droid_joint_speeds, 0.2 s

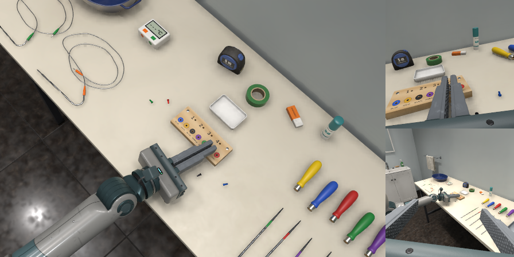R joints 48 23 -26 94 -71 83 -37, 596 -19 402, -18 95 -27, 97 13 -21, 128. L joints -3 7 42 88 33 -14 153, 534 685 35, 80 56 -21, 58 -82 0, 5. Torso joints 827. Camera 440 331 934, 5 41 -91, 100 2 7

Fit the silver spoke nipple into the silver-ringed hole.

[0.00, 0.00, 0.00, 0.00, 0.00, 0.00, 0.00, 0.00, 0.03, -0.04, 0.05, -0.01, 0.15, -0.02, -0.21, 0.95, -0.002]
